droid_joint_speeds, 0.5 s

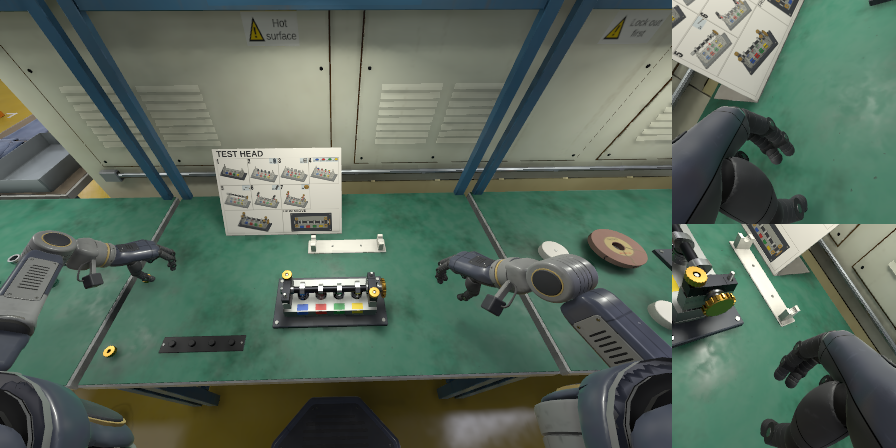R joints 100 62 -101 116 69 -57 -15, 387 -290 153, 0 -1 -100, 86 51 0, 40, tips 15 19 124, 23 74 125, 7 74 125, -10 40 66, -22 40 60. L joints 72 63 -79 45 101 -70 -81, 487 500 79, 0 0 -100, -73 69 0, 40, tips 15 -20 124, 24 -75 126, 6 -74 126, -10 -40 66, -22 -40 59. Torso joints 653. Base. Camera 111 -1 711, 66 -1 -75, -2 -100 0

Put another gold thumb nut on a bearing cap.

[0.00, 0.00, 0.00, 0.00, 0.00, 0.00, 0.00, 0.58, 0.000, 0.000, 0.000, 0.000, 0.000, 0.000, 0.000, 0.000, 0.000, 0.000, 0.000, 0.000, 0.000, 0.000, 0.000, 0.02, -0.04, 0.02, -0.26, -0.10, 0.53, 0.57, 0.59, 0.000, 0.000, 0.000, 0.000, 0.000, 0.000, 0.000, 0.000, 0.000, 0.000, 0.000, 0.000, 0.000, 0.000, 0.000, -0.001, 0.000, 0.000, 0.000]
